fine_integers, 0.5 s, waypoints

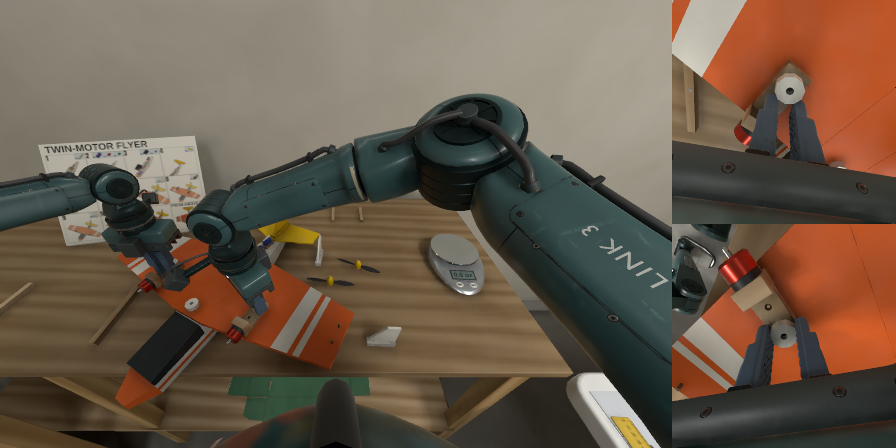R 374 155 99, 2 -2 -100, 70 71 0, 22. L 461 380 100, -1 -1 -100, 2 -100 1, 12. Base. Head 0 38. Camera 116 0 494, 79 0 -62, 0 -100 0
37428,15473,9902,11790,28795,-208,2212,46120,38026,9978,31357,368,-176,1238,0,0,0,-4,6626

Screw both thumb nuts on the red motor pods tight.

37427,15472,9902,11787,28797,-208,3477,46144,38035,12195,31354,378,-174,1461,0,-8,2,-4,6626
